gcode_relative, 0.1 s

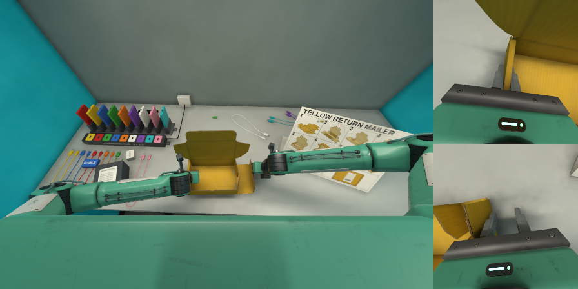R 459 -201 20, 30 13 -94, 2 -99 -14, 39. L 447 133 23, 57 1 -82, 2 -100 0, 9. Base. Head 0 55. Camera 126 -2 733, 57 0 -82, 0 -100 0

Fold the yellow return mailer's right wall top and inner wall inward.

T1 G91 G1 X0.8 Y4.1 Z6.3 A4.0 B0.0 C-0.1 S40.0
T2 G91 G1 X0.0 Y0.0 Z0.0 A0.0 B0.0 C0.0 S7.6
